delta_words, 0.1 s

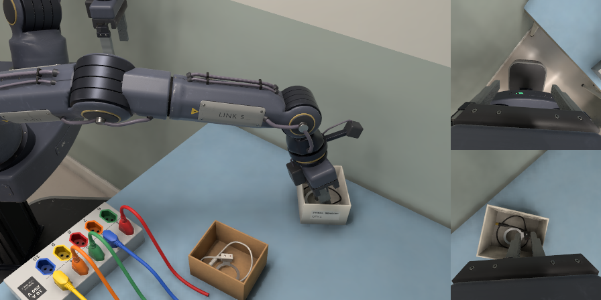R 188 628 543, 32 95 -4, 24 -12 -96, 20. L -247 457 847, 0 100 0, -4 0 -100, 110. Camera 670, 0 67 74, 100 1 0

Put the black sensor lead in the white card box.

R left 6 up 38 away 1 tipaway 0 open 21 L right 0 tipaway 0
